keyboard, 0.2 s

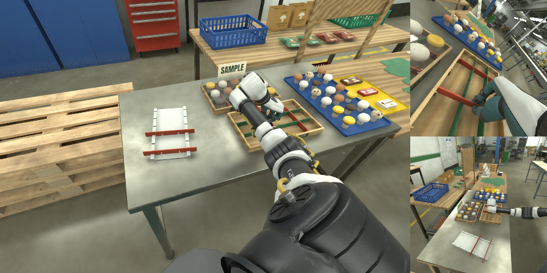R 282 577 643, 5 100 0, 98 -5 18, 0, tips 14 36 125, 24 50 126, 6 53 125, -10 41 63, -22 39 57. Base. Head -43 46. Camera 1471, 1 73 68, 100 -1 0

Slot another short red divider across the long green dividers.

> a1 f1 s1 x1
